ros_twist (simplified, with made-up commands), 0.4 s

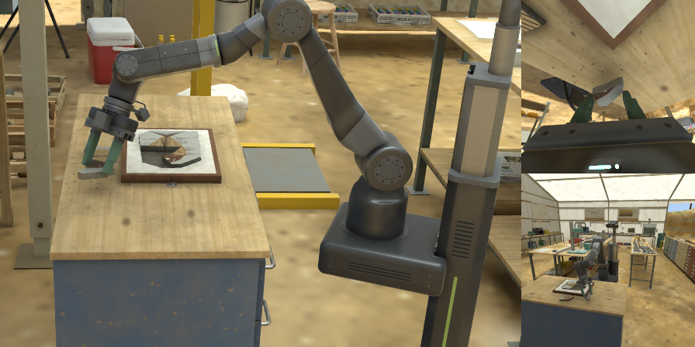R 658 311 973, 14 48 -87, -96 28 0, 52. Base. Camera -172 1927 1770, 24 -88 -41, -95 -29 6

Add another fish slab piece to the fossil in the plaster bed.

twist: {linear: {x: -0.066, y: -0.121, z: 0.045}, angular: {x: 0.00, y: 0.00, z: -0.71}}
gripper: {position: 0.041}
cmd_vel: {linear: {x: 0.000, y: 0.000}, angular: {z: 0.000}}
